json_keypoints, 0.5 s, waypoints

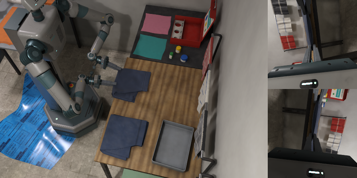R 513 -36 811, 96 17 -20, 20 0 98, 7. L 514 117 810, 96 -18 -20, -20 0 -98, 8. Base. Camera 937 -1067 2436, -14 53 -84, 98 22 -2
{"right": {"points": [397.3, -56.1, 835.3, 510.3, -36.0, 797.7, 515.9, -35.8, 824.5]}, "left": {"points": [398.8, 138.8, 834.2, 511.5, 117.5, 796.1, 517.3, 117.4, 823.8]}, "base": [0.0, 0.0, 0.000]}

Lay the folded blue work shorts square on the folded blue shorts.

{"right": {"points": [397.0, -84.1, 839.1, 505.5, -64.0, 780.2, 520.0, -63.7, 849.2]}, "left": {"points": [399.0, 139.0, 834.4, 511.7, 117.8, 796.9, 517.2, 117.7, 822.6]}, "base": [-0.1, 0.0, 0.000]}
